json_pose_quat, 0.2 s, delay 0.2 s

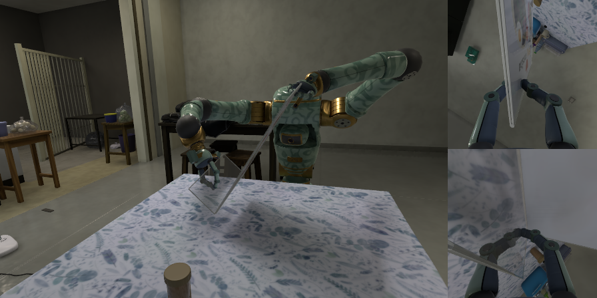R 590 -150 86, 33 52 -79, 17 79 59, 0, tips 0 -5 95, 0 2 95. L 519 34 302, 96 -25 -13, 16 86 -47, 0, tips 0 2 95, 0 -5 97. Camera 1141 88 325, -91 -34 -24, -34 94 -4
{"right": {"position": [0.590, -0.150, 0.086], "rotation": [0.133, 0.133, 0.936, 0.298], "gripper": 0.000, "thumb": [0.000, -0.005, 0.095], "index": [0.000, 0.002, 0.095]}, "left": {"position": [0.519, 0.034, 0.302], "rotation": [0.615, -0.091, 0.744, -0.244], "gripper": 0.000, "thumb": [0.000, 0.002, 0.095], "index": [0.000, -0.005, 0.097]}}

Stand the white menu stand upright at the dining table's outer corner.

{"right": {"position": [0.565, -0.216, 0.085], "rotation": [0.181, 0.269, 0.892, 0.314], "thumb": [0.000, 0.020, 0.072], "index": [0.000, -0.030, 0.064]}, "left": {"position": [0.541, -0.035, 0.316], "rotation": [0.587, 0.045, 0.750, -0.302], "gripper": 0.001, "thumb": [0.000, -0.022, 0.074], "index": [0.000, 0.031, 0.058]}}
